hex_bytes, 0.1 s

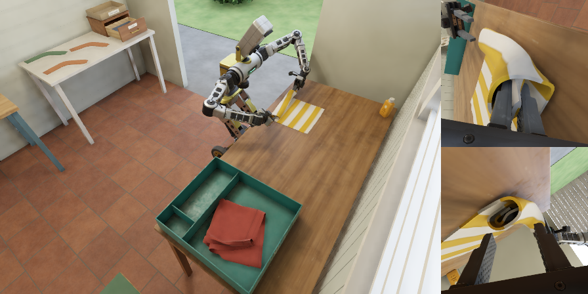R 275 1114 1271, 53 47 71, -63 -35 70, 48. L 463 1133 1525, -55 40 -74, 12 91 40, 8. Base. Camera 1180, -4 74 67, 100 5 0

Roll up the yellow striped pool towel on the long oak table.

7FF8008007FF80F576824800800800800800800F01800800800
